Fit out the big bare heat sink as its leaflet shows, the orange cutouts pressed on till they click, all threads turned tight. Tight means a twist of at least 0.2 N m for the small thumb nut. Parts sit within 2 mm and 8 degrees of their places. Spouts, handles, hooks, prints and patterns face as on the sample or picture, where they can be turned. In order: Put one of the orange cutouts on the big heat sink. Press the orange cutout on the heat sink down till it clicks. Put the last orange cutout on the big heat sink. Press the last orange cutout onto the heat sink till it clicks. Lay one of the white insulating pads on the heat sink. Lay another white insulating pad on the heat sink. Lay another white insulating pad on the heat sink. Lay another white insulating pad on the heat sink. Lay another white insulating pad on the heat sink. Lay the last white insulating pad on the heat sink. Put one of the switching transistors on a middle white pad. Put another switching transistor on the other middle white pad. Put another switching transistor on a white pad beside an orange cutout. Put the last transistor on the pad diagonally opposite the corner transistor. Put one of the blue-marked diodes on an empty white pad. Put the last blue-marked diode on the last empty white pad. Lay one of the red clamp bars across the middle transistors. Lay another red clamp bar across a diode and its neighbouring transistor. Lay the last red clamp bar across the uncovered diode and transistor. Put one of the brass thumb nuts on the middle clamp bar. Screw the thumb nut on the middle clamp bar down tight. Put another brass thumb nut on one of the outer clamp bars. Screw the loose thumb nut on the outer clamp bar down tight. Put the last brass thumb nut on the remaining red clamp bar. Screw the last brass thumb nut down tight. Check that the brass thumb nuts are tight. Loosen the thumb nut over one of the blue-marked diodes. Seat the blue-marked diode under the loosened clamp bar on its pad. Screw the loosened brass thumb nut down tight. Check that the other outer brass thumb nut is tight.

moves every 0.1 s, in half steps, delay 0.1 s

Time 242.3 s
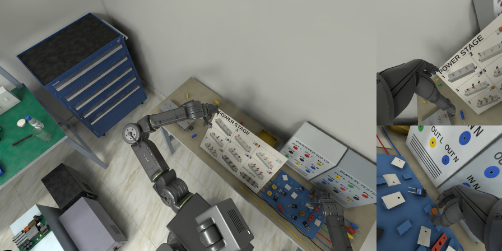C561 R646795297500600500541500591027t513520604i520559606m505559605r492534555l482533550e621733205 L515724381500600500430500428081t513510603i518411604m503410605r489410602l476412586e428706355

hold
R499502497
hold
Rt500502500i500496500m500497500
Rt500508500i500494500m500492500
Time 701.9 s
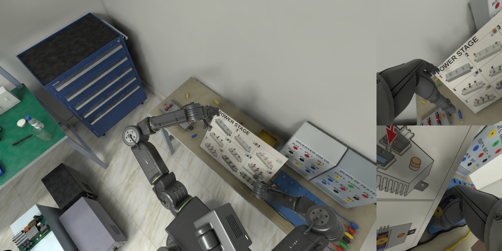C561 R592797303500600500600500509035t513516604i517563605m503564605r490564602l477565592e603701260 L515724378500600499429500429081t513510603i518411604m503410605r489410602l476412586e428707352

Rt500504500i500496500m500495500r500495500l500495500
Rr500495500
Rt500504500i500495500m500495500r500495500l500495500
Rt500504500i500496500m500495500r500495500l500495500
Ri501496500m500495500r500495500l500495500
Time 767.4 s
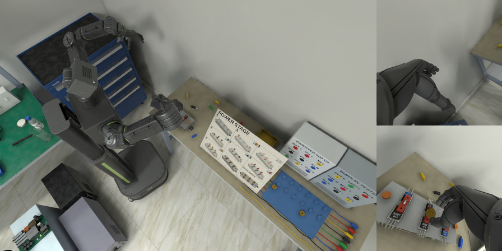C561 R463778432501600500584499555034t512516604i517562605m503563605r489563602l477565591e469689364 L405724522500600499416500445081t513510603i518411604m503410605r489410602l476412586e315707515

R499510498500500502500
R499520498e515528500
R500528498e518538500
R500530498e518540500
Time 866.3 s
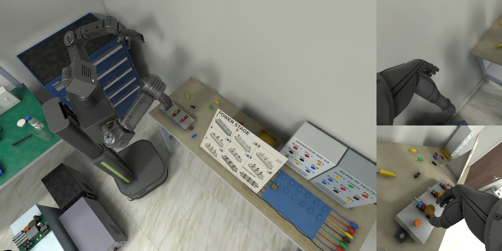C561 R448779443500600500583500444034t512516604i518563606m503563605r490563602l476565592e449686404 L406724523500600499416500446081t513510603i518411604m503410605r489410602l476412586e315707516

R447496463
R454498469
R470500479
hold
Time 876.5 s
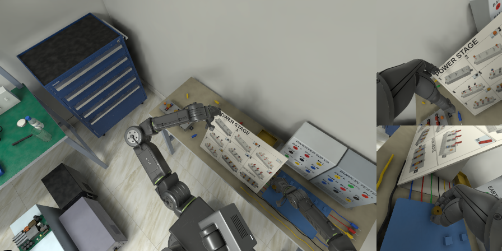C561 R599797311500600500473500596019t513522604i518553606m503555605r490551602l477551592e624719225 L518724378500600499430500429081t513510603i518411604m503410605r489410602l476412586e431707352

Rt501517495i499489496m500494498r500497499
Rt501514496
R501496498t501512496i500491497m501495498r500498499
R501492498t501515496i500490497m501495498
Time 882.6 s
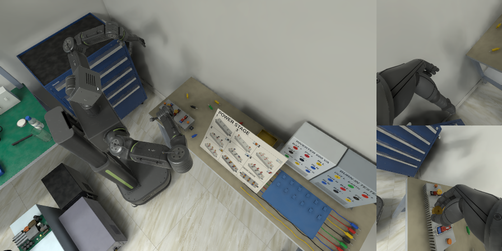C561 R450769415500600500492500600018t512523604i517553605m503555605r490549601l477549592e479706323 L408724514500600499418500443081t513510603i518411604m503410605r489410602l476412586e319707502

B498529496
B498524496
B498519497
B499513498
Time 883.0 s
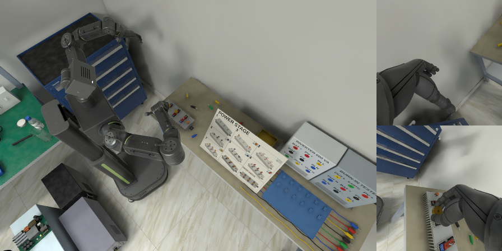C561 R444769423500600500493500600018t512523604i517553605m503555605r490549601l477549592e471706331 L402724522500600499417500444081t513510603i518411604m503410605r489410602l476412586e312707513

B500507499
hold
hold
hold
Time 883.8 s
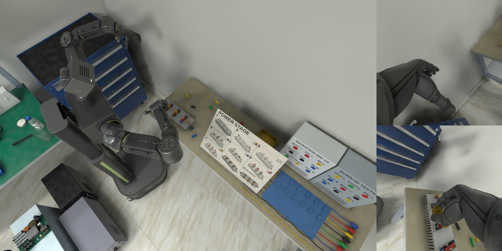C561 R442769425500600500493500600018t512523604i517553605m503555605r490549601l477549592e468706333 L401724524500600499417500444081t513510603i518411604m503410605r489410602l476412586e311707516

hold
R514504495500480500500
R529506493500458500500
R546510491500438500500
R552510491502430501500t499514495
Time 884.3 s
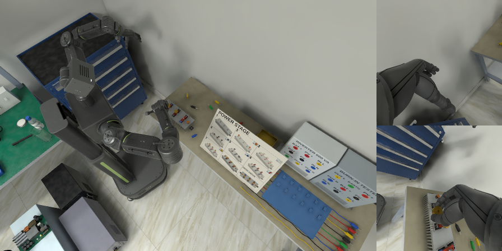C561 R444770425500600499484501599018t512523604i517553605m503555605r490549601l477549592e468706333 L401724524500600499417500444081t513510603i518411604m503410605r489410602l476412586e311707516

R554512489502426501500t500516495i500490497
R552510489502424501500t500518494i500489496m501494498
R552512489502424501500t501517495
R552512491502424501500t502517495m501493498
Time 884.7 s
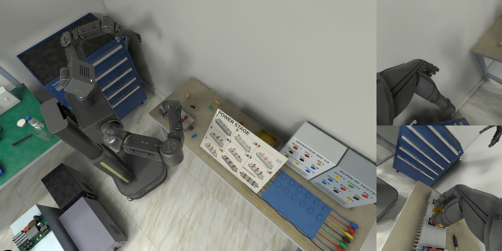C561 R452772423500600499450500587018t511523604i518552605m503555605r490549601l477549592e469712333 L401724524500600500417500444081t513510603i518411604m503410605r489410602l476412586e311707516

R552512491501424498500i499490497e517518552
R552512491501424498500e517514560
R552512489501424498500e515504568
R552512489500424500500e513494576
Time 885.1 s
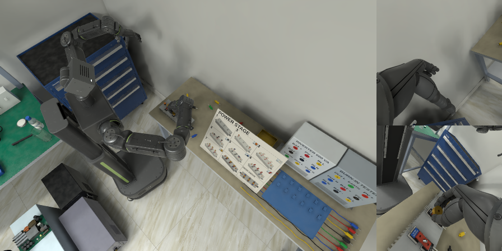C561 R463774422500600500415500552017t511524604i518552605m504555605r490549601l477549592e472716341 L401724524500600500417500444081t513510603i518411604m503410605r489410602l476412586e310707516

R552516491500424500500e508470587
R548518492501424498500e498432603
R541524492501432498500e488418609
R533524492501446496500t504517495e483424605
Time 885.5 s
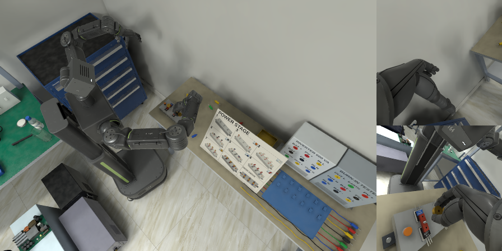C561 R470777420499600500401499516017t511524604i518552605m504555605r490549601l477549592e474713354 L401724524500600500417500444081t513510603i518411604m503410605r489410602l476412586e310707516

R520518493499466496500e486454571
Re492480537
hold
Rt501511497i499492497m500495498
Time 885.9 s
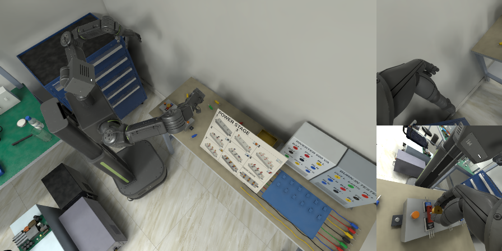C561 R476781420500600500401500485017t513524604i518552606m504555605r490549601l477549592e471703367 L401724524500600499417500444081t513510603i518411604m503410605r489410602l476412586e310707516

hold
hold
R499500498t500512497
R499502498
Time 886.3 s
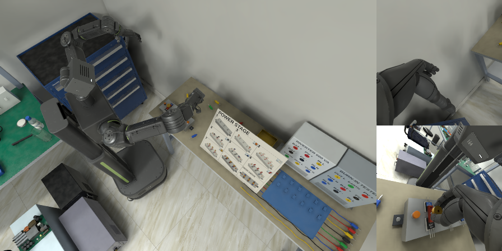C561 R476781419500600500401500485018t513523604i518552605m504555605r490549601l477549592e471703367 L401724524500600500417500444081t513510603i518411604m503410605r489410602l476412586e310707516

R499504496
R499506498
R499506498
R499506498
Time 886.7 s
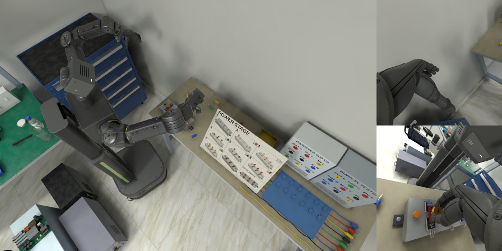C561 R476782419500600500401500485018t512523604i518552605m504555605r490549601l477549592e471703367 L401724524500600499417500444081t513510603i518411604m503410605r489410602l476412586e310707516

hold
hold
Ri500493498
hold
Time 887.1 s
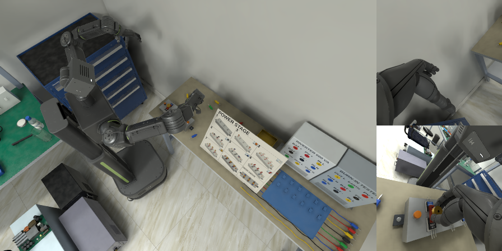C561 R476783419500600500401500485018t512523604i518552605m504555605r490549601l477549592e472704367 L401724524500600499417500444081t513510603i518411604m503410605r489410602l476412586e310707516

hold
R501502498500498500500i499493498
R500506500
R500510500e504516501
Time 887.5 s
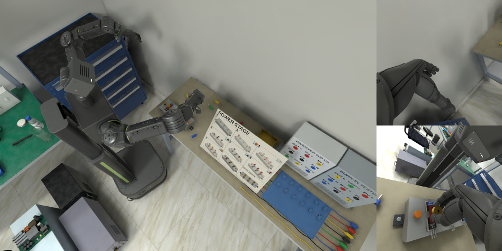C561 R476783419500600500401500485018t512523604i518552605m504555605r490549601l477549592e472704367 L401724524500600499417500444081t513510603i518411604m503410605r489410602l476412586e310707516

R498510499502506501500e507522489
R499508498502542501500t501513496i499492497e512536447
R496504499500582500500t501515496i499490497m500494498e512550406
R496500499500614500500t500517495e507554378
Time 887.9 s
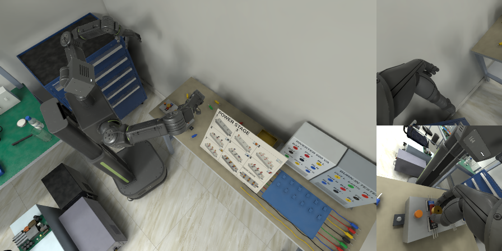C561 R476784419500600500401500490018t513523604i518553605m504555605r490549601l477549592e473707365 L401724524500600499417500444081t513510603i518411604m503410605r489410602l476412586e310707516

R496500499500626500500i500489497e497556369
R498500501502628501500t500517494
R498500501502630501500
R498500501502630501500e476500411
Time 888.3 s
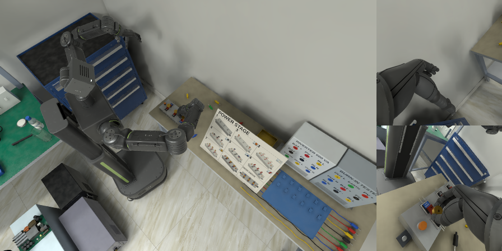C561 R475784419501600499416501555017t512524604i518552606m504555605r490549601l477549592e473715344 L401724524500600499417500444081t513510603i518411604m503410605r489410602l476412586e310707516

R499500502502628501500e475500423
R499500502502622501500e478498441
R499500502502614501500i498489496m500493497e484506459
R497500503502612501500e491520473
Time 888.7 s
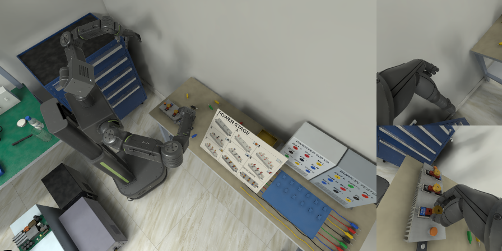C561 R475785420500600498476502597017t512524604i519552606m504555605r490549601l477549592e469715331 L401724524500600499417500444081t513510603i518411604m503410605r489410602l476412586e311707516

R499502504502614499500
R501500502502620499500
R503500503503626497500
R504500501503628497500e526508569
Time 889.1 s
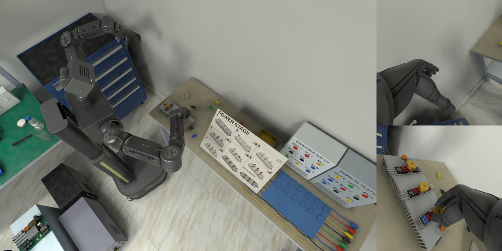C561 R475785420499600498540502592017t511524604i517552605m503555605r490549601l477549592e468718328 L401724524500600499417500444081t513510603i518411604m503410605r489410602l476412586e311707516

R504500501501630498500e531492595
R502500501501628498500e528454623
R502500501498628499500e514404659
R502500499499628498500e491368677
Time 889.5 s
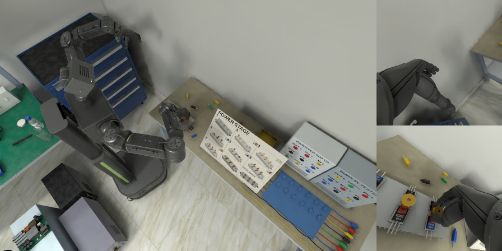C561 R475785421499600500588501548017t512523604i517552605m503555605r490549601l477549592e472717341 L401724524500600500417500444081t513510603i518411604m503410605r489410602l476412586e311707516

R505498495497630497500t504517495i500491497e471372676
R504498493497630497500e454396662
R504498493496630499500e444420645
R502498494498612499500e444440620
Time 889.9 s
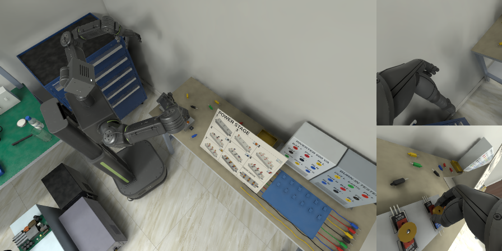C561 R476785421499600501594501467017t511524604i518552605m503555605r490549601l477549592e470698368 L401724524500600500417500444081t513510603i518411604m503410605r489410602l476412586e311707516

R501498496498584499500e455462587
R499498496498550499500t501508498i500495499m500496499e470480552
R499500498500526500500t499500500i500499500m500499500
Rt500499500i500501500m500501500r500501500l500501500
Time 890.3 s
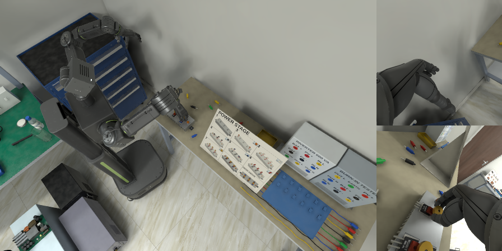C561 R477785421500600500563500422017t512524604i518552605m503555605r490549601l477549592e462689385 L401724524500600500417500444081t513510603i518411604m503410605r489410602l476412586e311707516

R499500498500504500500t500499500i500501500m500502500r500502500l500502500
Rt500498500i500502500m500502500r500503500l500503500
Rt500497500i500503500m500502500r500504500l500504500
Rt501494500i499509499m500506500r500511501l500508500
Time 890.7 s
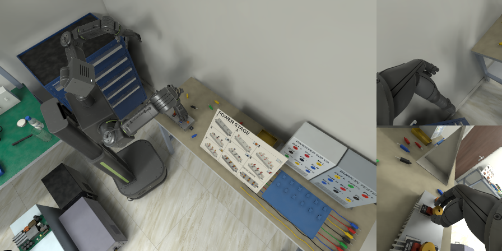C561 R477785421500600500559500419021t511522604i518554606m503558605r490550601l477551592e461689386 L401724524500600500417500444081t513510603i518411604m503410605r489410602l476412586e310707516

Ri499509499m500505500r500511501l500509500
Rt501500500i500502500m500499500r500505501l500507500
Rt501499500i500501500m500501500r500504500l500507499
Rm500501500
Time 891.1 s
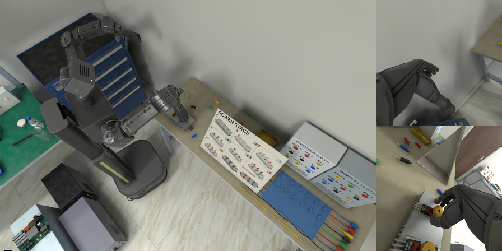C561 R476785421500600500559500420033t512517604i517563605m503562605r490561602l477560592e461689386 L401724524500600499417500444081t513510603i518411604m503410605r489410602l476412586e310707516

Rl500503500
hold
hold
R497498497500486500500
R495496497500466500500
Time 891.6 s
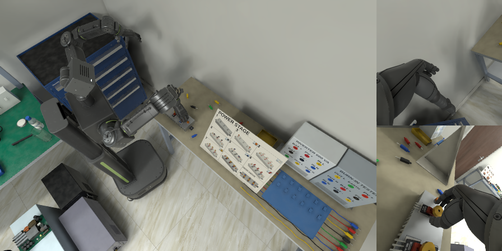C561 R476785421500600500559500420034t513517604i517563605m503563605r490563602l477565592e461689386 L401724524500600499417500444081t513510603i518411604m503410605r489410602l476412586e310707516

R495496495500428500500
R497496495500396500500
R497498495500372500500e515482427
R497498497501364502500e530504394
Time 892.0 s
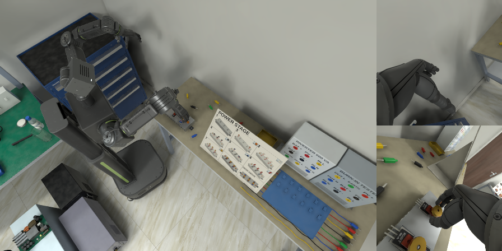C561 R476784420500600500583500444034t513516604i517563605m503563605r490563602l477565592e461686382 L401724524500600499417500444081t513510603i518411604m503410605r489410602l476412586e310707516

R497500497501362502500e542530362
R497500497502362501500e540550339
R497500495502360499500e529566332
R497500495502362499500e513566338
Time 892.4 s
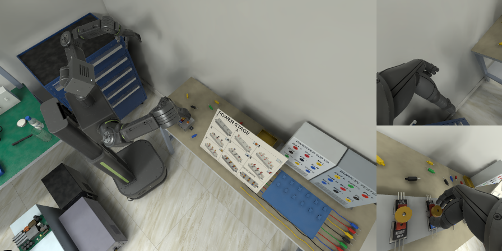C561 R476784420499600499598501521034t513516604i517563605m503563605r490563602l477565592e466688362 L401724524500600499417500444081t513510603i518411604m503410605r489410602l476412586e310707516

R500500494502370501500e500558364
R502500494502378501500
R501498496502392501500
R502496499504404501500e497522464
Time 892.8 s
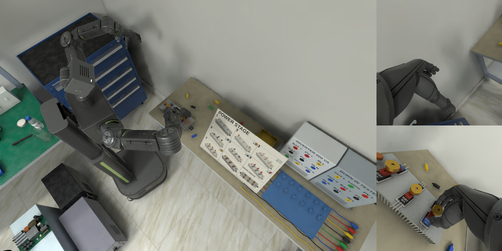C561 R475785420499600498555502584034t513516604i517563605m503563605r490563602l477565592e467698339 L401724524500600499417500444081t513510603i518411604m503410605r489410602l476412586e310707516

R504496501504416501500e502532476
R504496501504420499500e508564475
R502498501502410499500e514594479
R501498496502392501500
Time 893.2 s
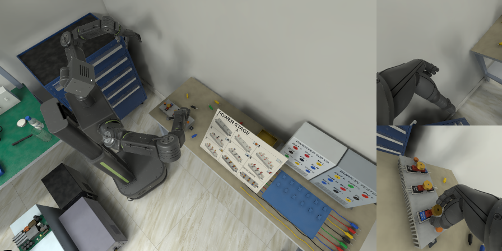C561 R475784420500600499511501599034t513516604i517563605m503563605r490563602l477565592e467703333 L401724524500600499417500444081t513510603i518411604m503410605r489410602l476412586e311707516

R499498496501376502500
R499498498503366503500
R498498501503362503500e528528592
R498498501502360501500
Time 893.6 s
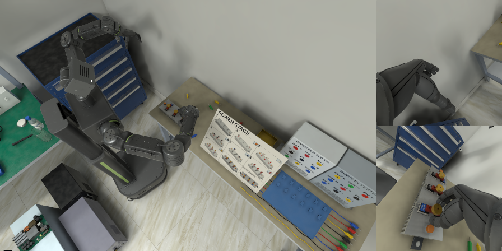C561 R476784419500600499442501582034t513516604i517563605m503563605r490563602l477565592e471717335 L401724524500600500417500444081t513510603i518411604m503410605r489410602l476412586e311707516

R498498501502362501500e520494623
R495500503500368500500e505440646
R499498502500392500500t500504500i500496500m500495500r500495500l500496500e489404644
R502496499499432498500t500510500i500490500m500489500r500490500l500491500e484414608
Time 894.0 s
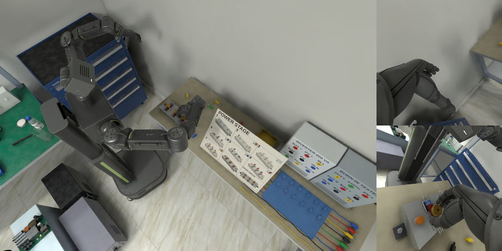C561 R475785420499600501401499515034t513516604i517563605m503563605r490563602l477565592e474717354 L401724524500600500417500444081t513510603i518411604m503410605r489410602l476412586e310707516

R505494495t500503500i500499500m500499500r500495500l500495500
Rt500508498i500497499m500499499r500496500l500495500
R502500494499520498500t501514496i500494498m500499499
R499500496501564498500t502518495i500492498m501496499e509526434
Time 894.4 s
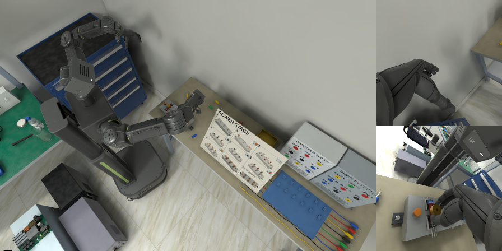C561 R476784420499600500401499485024t513522604i518558605m503558605r490556602l477558592e472706367 L401724524500600499417500444081t513510603i518411604m503410605r489410602l476412586e310707516

R497500497500606500500t502515495e509546385
R497498495500630500500t502516495i499491498m500496499r500498500l500498500e503564354
R497498495500638500500e491550361
R497498497500640500500i499491498r500498500
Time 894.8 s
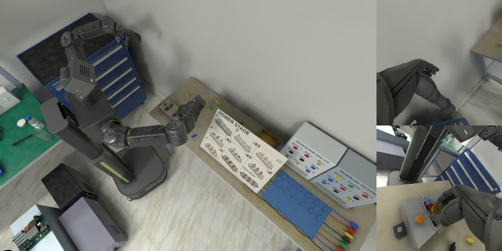C561 R476784420500600500405500533019t512525603i518556605m504556605r490554602l477556592e474712352 L401724524500600499417500444081t513510603i518411604m503410605r489410602l476412586e310707516

R498498499502638501500t503516495i500490498m500495499r500498500l500499500e473504396
R498500499502634499500l500499500e473498414
R498500499502626499500
R496500501502616501500e482492456
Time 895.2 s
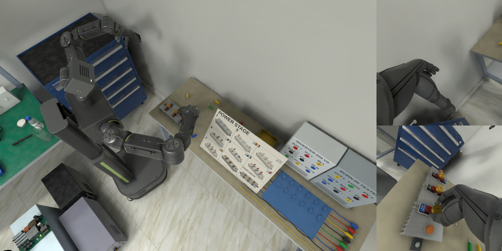C561 R476784419500600498458502591018t512526603i519556605m503556605r490552602l477554592e470714333 L401724524500600499417500444081t513510603i518411604m503410605r489410602l476412586e310707516

R496500501502608501500
R496500501502610501500
R498500501501620498500
R499498502502632499500t505516495i498489497m501494498
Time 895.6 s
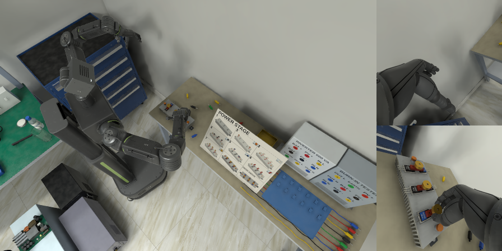C561 R475784419500600498523502597018t511526603i519556605m503556605r490551602l477553592e467713328 L401724524500600499417499444081t513510603i518411604m503410605r489410602l476412586e311707516

R501498502503638497500
R501500502502642499500e532496606
R499500504501640498500e529450644
R499500504498640499500e509394680
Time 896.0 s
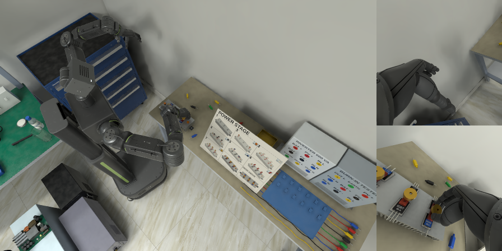C561 R475784420499600500585501553018t513525604i518556605m503556605r490551602l477553592e471717336 L401724524500600500417500444081t513510603i518411604m503410605r489410602l476412586e311707516

R502500501497640497500e483372694
R502498499495642497500e460380686
R503498497495642497500e447408666
R503498497496628499500e444436634
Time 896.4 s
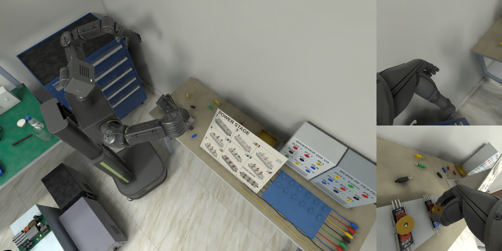C561 R475785420499600501597502476018t513525604i517556605m503556605r490551602l477553592e470699365 L401724524500600500417500444081t513510603i518411604m503410605r489410602l476412586e311707516

R501498496498598499500e454458596
R501498498498562499500e468478560
hold
hold
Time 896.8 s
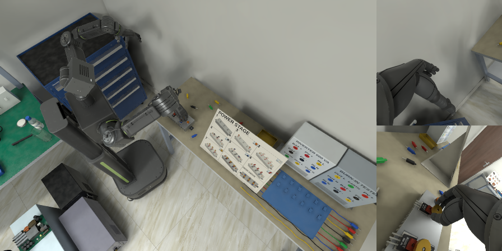C561 R476784420500600501565500424018t514525604i517555605m503556605r490551602l477553592e463690383 L401724524500600499417500444081t513510603i518411604m503410605r489410602l476412586e311707516

hold
hold
R499498498500502500500t501509497i500495498m500497499e496496507
R501498498500504500500t500501500i500499500m500499500e493494511
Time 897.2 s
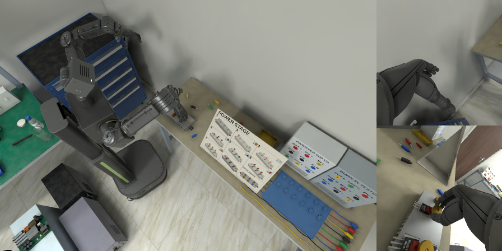C561 R476784420500600500561500421018t514525604i517555605m503556605r490551602l477553592e462690385 L401724524500600500417500444081t513510603i518411604m503410605r489410602l476412586e311707516

Rt500499500i500501500m500501500r500501500l500501500e493494511
Rt500499500i500501500m500502500r500502500l500502500
Rt501498500i500502500m500502500r500503500l500503500
Rt501498500i500503500m500503500r500503500l500504500
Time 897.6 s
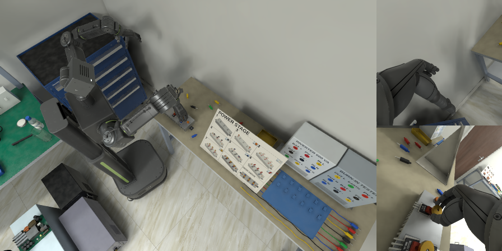C561 R476784421500600500560500420021t513523604i518557605m503557605r490552602l477554592e461689386 L401724524500600499417500444081t513510603i518411604m503410605r489410602l476412586e310707516

Rt500494500i500505500m500505500r500509500l500509500
Rr500509500l500509500
Rt499495500
hold
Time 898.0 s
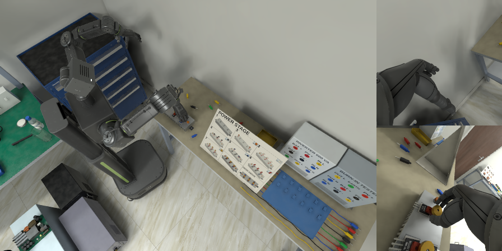C561 R476784421500600500560500420031t513518604i518562605m503562605r489560602l476563592e461688386 L401724524500600499417500444081t513510603i518411604m503410605r489410602l476412586e310707516

hold
hold
hold
R497500495500486500500l500499500
R497500495500466500500
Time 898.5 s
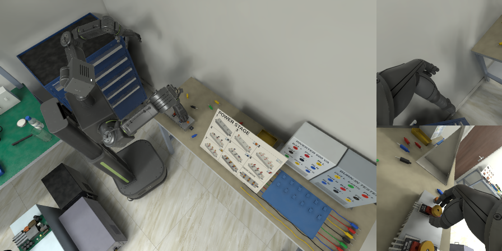C561 R476784421500600500560500420034t513516604i518563605m503563605r489563602l477565592e461688386 L401724524500600499417500444081t513510603i518411604m503410605r489410602l476412586e310707516

R497498495500430500500
R499498496500396500500
R499498498502372501500e515486425
R497500497501364502500e532506393
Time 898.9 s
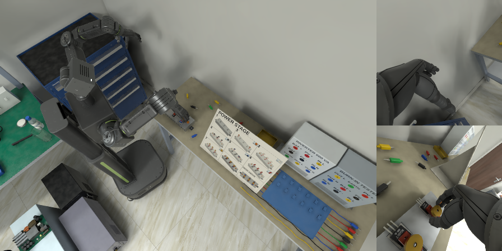C561 R476784420500600500583500444034t513516604i518563605m503563605r489563602l476565592e460686382 L401724524500600499417500444081t513510603i518411604m503410605r489410602l476412586e310707516

R497500497501362502500e543532360
R497500495502362501500e540550339
R497500495502360499500e528562330
R497498495502362499500e513566338
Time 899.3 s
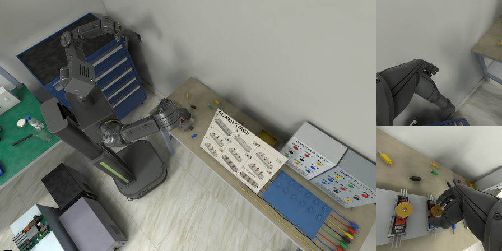C561 R475784420499600499595501531034t513516604i518563605m503563605r490563602l476564592e466688362 L401724524500600499417500444081t513510603i518411604m503410605r489410602l476412586e310707516

R499498496502370499500e502564366
R502498494502378501500e495552401
R501500496502392501500e494534436
R502498499504406501500e496522466
